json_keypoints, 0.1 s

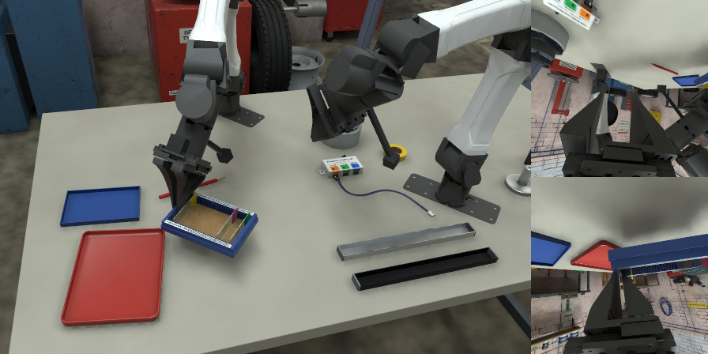R 482 -103 75, 67 7 -74, -13 99 -3, 7. L 235 55 161, -20 -73 -65, 97 -25 -2, 45. Camera 960 353 664, -68 -39 -62, -54 84 5
{"right": {"points": [401.1, -110.5, 163.9, 483.6, -116.1, 75.8, 480.1, -89.3, 75.0]}, "left": {"points": [259.7, 143.0, 239.6, 266.7, 47.2, 160.6, 203.7, 63.5, 162.1]}}

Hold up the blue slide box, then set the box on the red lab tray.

{"right": {"points": [412.4, -107.6, 162.7, 492.6, -122.2, 74.1, 492.9, -102.2, 73.3]}, "left": {"points": [259.6, 143.0, 239.6, 266.6, 47.2, 160.6, 203.7, 63.5, 162.0]}}
